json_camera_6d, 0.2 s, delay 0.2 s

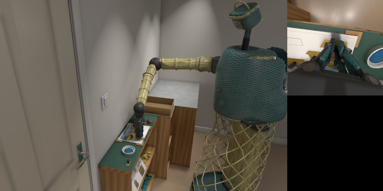R -34 309 1594, -1 92 39, -43 35 -83, 11. Camera 944, 1 -92 -38
{"arm": {"position": [-0.034, 0.309, 1.594], "rotation": [0.901, 0.176, -0.397, -0.434, 0.351, -0.830], "gripper": 0.011}}

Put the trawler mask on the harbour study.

{"arm": {"position": [-0.036, 0.314, 1.598], "rotation": [0.901, 0.176, -0.397, -0.434, 0.351, -0.830], "gripper": 0.033}}
